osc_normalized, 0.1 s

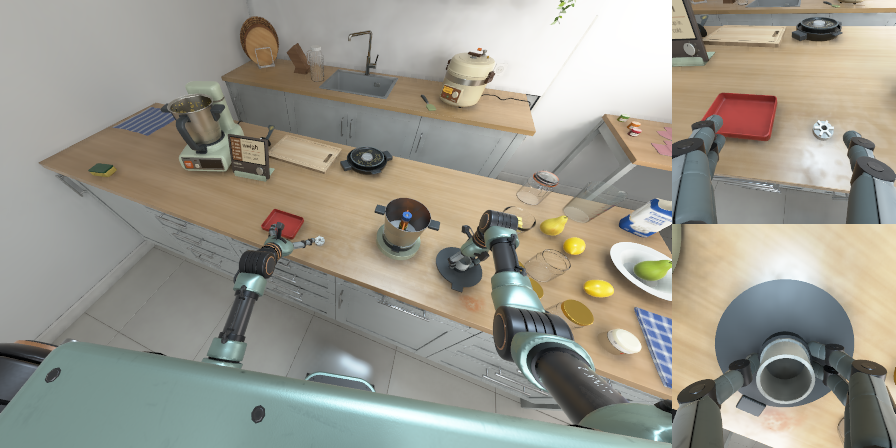R 572 -383 34, 0 1 -100, 34 -94 -1, 48, tips 0 -33 145, 12 32 147, -12 32 146. L 563 229 107, 81 -8 -57, -15 -99 -7, 126, tips 0 75 145, 12 -74 147, -12 -74 147. Base. Head 8 52. Camera 128 9 763, 61 9 -79, 14 -99 0

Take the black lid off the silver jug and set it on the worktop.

[-0.001, -0.002, -0.010, 0.000, 0.000, 0.000, 0.48, 0.000, 0.000, 0.000, 0.000, 0.000, 0.000, 0.000, 0.000, 0.000, 0.000, 0.000, 0.000, 0.000, 0.000, 0.000, -1.00, 0.000, 0.000, 0.000, 0.000, 0.000, 0.000, 0.000, 0.000, 0.000, 0.000, 0.000, 0.000, 0.000, 0.000]
